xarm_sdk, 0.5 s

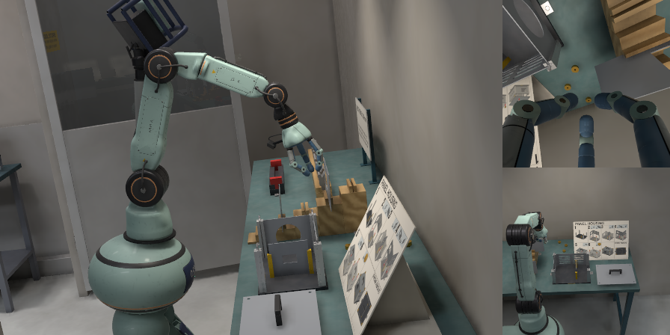R 486 -20 1113, 32 -5 -95, 77 59 23, 23, tips 0 -20 146, 17 10 146, -17 10 146. Base. Camera 454 -1988 1636, -7 97 -24, 99 4 -13
arm.set_servo_cartesian([486.0, -20.1, 1113.4, 166.3, 13.0, 124.2])
arm.set_gripper_position(140)
arm.move_thumb(0.0, -19.7, 146.3)
arm.move_index(17.0, 10.1, 146.3)
arm.move_middle(-16.9, 10.2, 146.3)
base.move(0.0, 0.0, 0.0)

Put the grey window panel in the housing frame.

arm.set_servo_cartesian([522.3, 69.9, 1124.8, 175.6, 1.8, 101.6])
arm.set_gripper_position(141)
arm.move_thumb(0.0, -19.1, 146.3)
arm.move_index(16.7, 9.8, 146.3)
arm.move_middle(-16.5, 10.2, 146.2)
base.move(-0.1, 0.0, 0.0)
